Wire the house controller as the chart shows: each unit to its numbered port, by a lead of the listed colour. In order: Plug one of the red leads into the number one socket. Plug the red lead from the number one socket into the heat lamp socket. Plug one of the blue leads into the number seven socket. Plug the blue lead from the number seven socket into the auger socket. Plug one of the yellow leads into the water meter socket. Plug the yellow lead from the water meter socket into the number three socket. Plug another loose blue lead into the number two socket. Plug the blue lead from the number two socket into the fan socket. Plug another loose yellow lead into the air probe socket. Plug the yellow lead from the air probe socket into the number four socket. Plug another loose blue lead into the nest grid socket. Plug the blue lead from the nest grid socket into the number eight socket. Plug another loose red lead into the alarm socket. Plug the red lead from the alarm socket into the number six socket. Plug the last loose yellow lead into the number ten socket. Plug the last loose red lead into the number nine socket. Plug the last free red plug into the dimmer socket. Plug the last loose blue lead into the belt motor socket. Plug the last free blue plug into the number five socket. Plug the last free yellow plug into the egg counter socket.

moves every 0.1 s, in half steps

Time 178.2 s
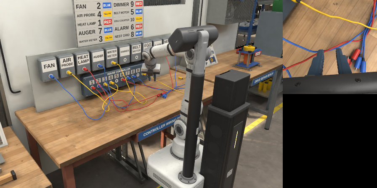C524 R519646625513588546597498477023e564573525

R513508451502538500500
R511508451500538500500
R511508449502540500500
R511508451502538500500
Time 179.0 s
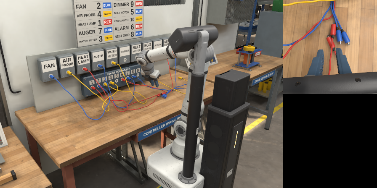C524 R523649608533586538576499435023e568574523

R503502488
hold
hold
R496522500494504506492
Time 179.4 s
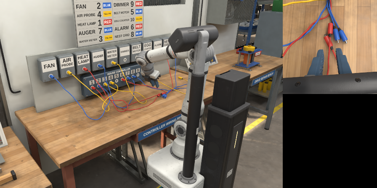C524 R524649607534586537575499433023e568574523

R492544498489508513500
R492560500485510515500
R496558502487510513500
R500554504490506509500
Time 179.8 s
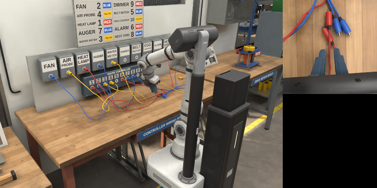C524 R523661607528592526570499428015e564573526

R504546508
R508534508
R508524506
hold
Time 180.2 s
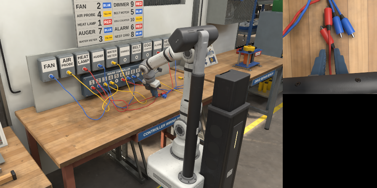C524 R524667608527593525570499428015e562573529

hold
R500500500
R500500500500500500484
hold
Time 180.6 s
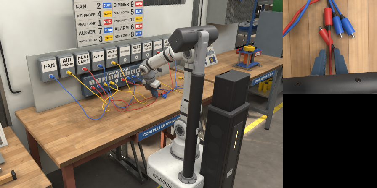C524 R524667608527593525570499428014e562573529

hold
hold
hold
hold
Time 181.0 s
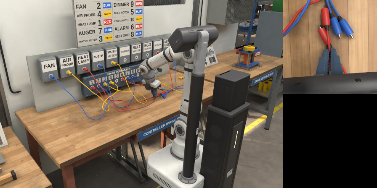C524 R524667608527593525570499428003e562573529

hold
hold
R502484504
R504468508
R509450514
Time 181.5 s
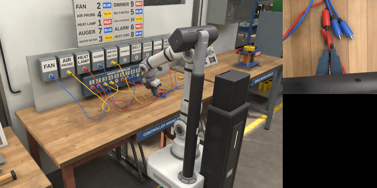C524 R524664609527593525570499428003e562573528

R513444517
R515440521
R515442523
R510446528500496500500
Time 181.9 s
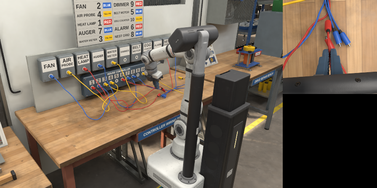C524 R527653613527593525570499428003e564573526

R504452530500490500500
R498462528500484500500
R491474525500482500500
R481496523502484500500
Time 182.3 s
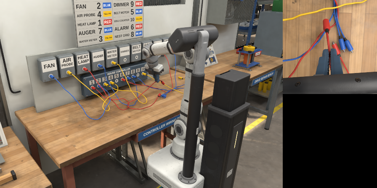C524 R527645619524593527576499435003e563573527

R471518520500490500500
R468538506496496502500
R469550490490498507500
R471554478489500511500
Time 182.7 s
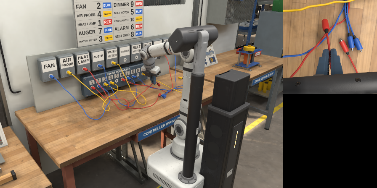C524 R521651620522594526579499439003e560573531

R470552472489500511500
R470548468
R470544464
R470542464
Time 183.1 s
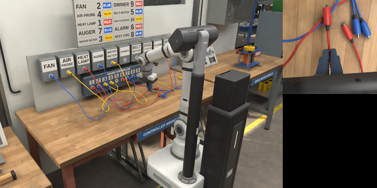C524 R515661614517596521579499439003e559573533

R470538464
R474530469
R479522477500500500527
R489512487
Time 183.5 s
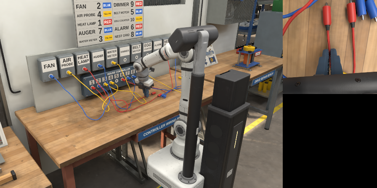C524 R510668608518596521579499439003e558573533

hold
hold
hold
hold
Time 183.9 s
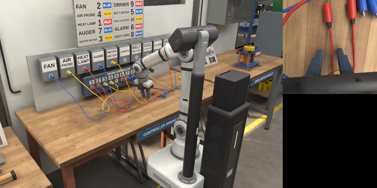C524 R509668607518596521579499439030e558573533

R500496500
R500484500
R500468500
R500448500
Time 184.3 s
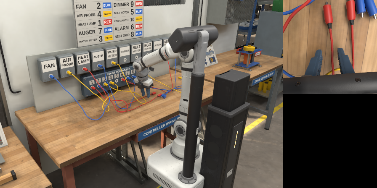C524 R509665607517596521579499439030e558573532

R500438500
R500454500
hold
hold
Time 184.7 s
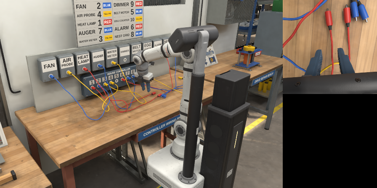C524 R509656607517596521579499439030e561573530

hold
hold
R500500500500500500478
hold
hold
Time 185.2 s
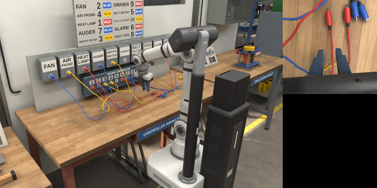C524 R509657607517596521579499439018e560573530

hold
hold
hold
R508504508502500498500
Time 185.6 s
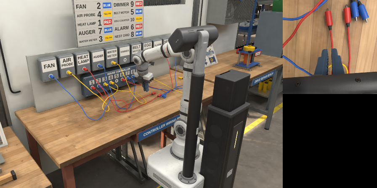C524 R509657607517596521579499439006e560573530

R521510523508498494500
R534516538512494491500
R541520546515494489500
R540520544515494489523
